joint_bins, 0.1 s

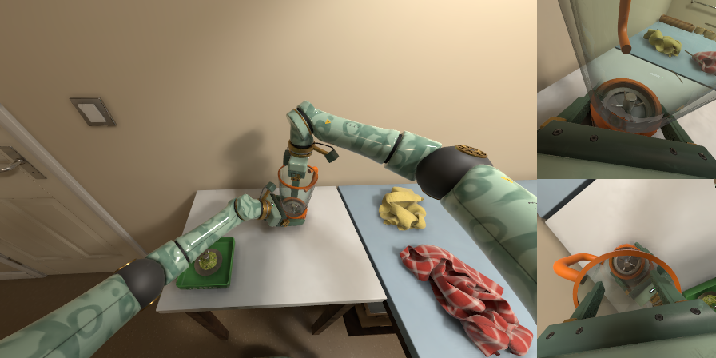R joints 88 21 -83 75 -136 115 123, 548 -114 153, -1 -2 -100, -95 31 1, 80. L joints 47 5 -57 62 -104 39 -67, 548 -117 21, 28 -86 -43, -95 -31 1, 100. Torso joints 366. Base. Camera 140 -4 549, 74 -3 -67, -5 -100 0

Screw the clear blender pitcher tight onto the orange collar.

124 127 134 127 121 133 143 255 128 128 128 128 128 128 128 207 128 128 128 128
